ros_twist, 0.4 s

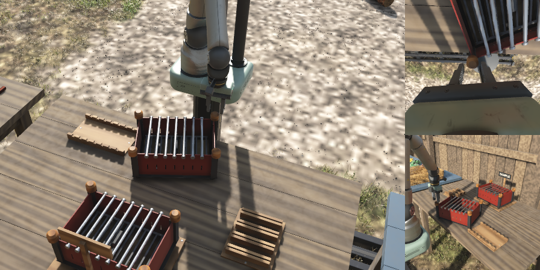R 334 196 169, 1 0 -100, 13 -99 0, 40. Base. Camera 1508 586 1189, -69 -26 -68, -38 93 3

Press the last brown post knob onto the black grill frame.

twist: {linear: {x: 0.000, y: 0.000, z: -0.022}, angular: {x: 0.00, y: 0.01, z: 0.00}}
gripper: {position: 0.044}
cmd_vel: {linear: {x: 0.000, y: 0.000}, angular: {z: 0.000}}
